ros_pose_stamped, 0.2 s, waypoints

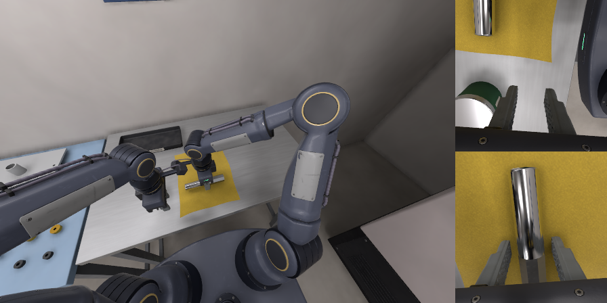R 364 -27 22, 0 0 -100, 100 0 0, 48. L 290 115 89, 0 0 -100, -100 -1 0, 31. Base. Camera 46 -22 579, 61 -19 -77, -29 -96 0
right_pose: {position: {x: 0.3640, y: -0.0274, z: 0.0216}, orientation: {x: 0.706, y: 0.708, z: 0.002, w: 0.000}}
right_gripper: {position: 0.0475}
left_pose: {position: {x: 0.2901, y: 0.1154, z: 0.0889}, orientation: {x: 0.710, y: -0.704, z: 0.000, w: 0.002}}
left_gripper: {position: 0.0314}
base: {forward: 0.0000, left: 0.0000, turn_left: 0.000}

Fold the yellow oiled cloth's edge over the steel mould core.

right_pose: {position: {x: 0.3626, y: -0.0347, z: 0.0440}, orientation: {x: 0.706, y: 0.708, z: 0.001, w: 0.000}}
right_gripper: {position: 0.0445}
left_pose: {position: {x: 0.2898, y: 0.1015, z: 0.0824}, orientation: {x: 0.710, y: -0.704, z: 0.000, w: 0.002}}
left_gripper: {position: 0.0284}
base: {forward: -0.0002, left: 0.0002, turn_left: 0.000}
